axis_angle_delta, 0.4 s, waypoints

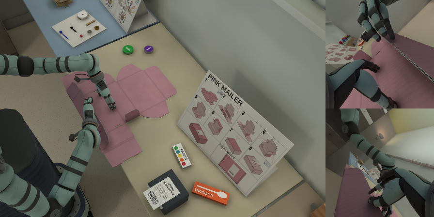R 438 -19 75, 30 60 -74, 34 66 67, 41, tips 13 14 105, 18 67 105, 3 68 105. L 526 19 13, 2 -3 -100, -14 99 -4, 81, tips 13 11 102, 18 -89 104, 4 -90 105. Base. Camera 289 -826 1207, 30 47 -83, 84 -54 0

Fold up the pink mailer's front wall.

right position: 1.9 0.0 -2.6; rotation: -0.02 -0.02 1.00 5.1; gripper: 4.0; thumb: -0.5 0.1 -0.1; index: 0.0 0.0 0.0; middle: 0.0 0.1 0.0
left position: -0.2 0.1 -1.4; rotation: 0.67 0.72 0.20 1.0; gripper: 7.3; thumb: 0.1 -0.5 0.1; index: 0.0 -0.1 0.0; middle: 0.2 0.6 0.2
base: 0.0 0.0 0.0
